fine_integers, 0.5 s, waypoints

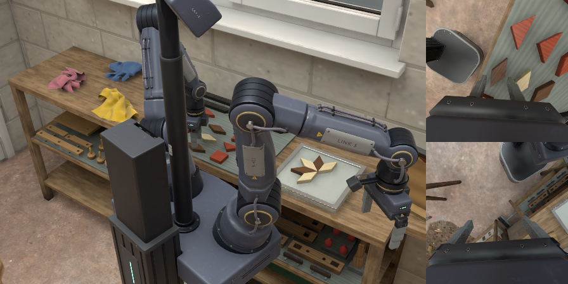R 179 -472 302, -1 0 -100, 44 90 0, 110. L 310 337 54, 0 0 -100, 84 54 0, 46. Base. Camera -657 -836 1174, 53 60 -60, 73 -68 -3
17942,-47164,30154,-7097,-30539,-4,11000,30976,33732,5433,-15006,-27573,40,4594,0,0,0

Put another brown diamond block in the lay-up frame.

17981,-47153,30153,-7096,-30532,-17,11000,31211,33735,3473,-15010,-27577,31,4594,0,-10,-5
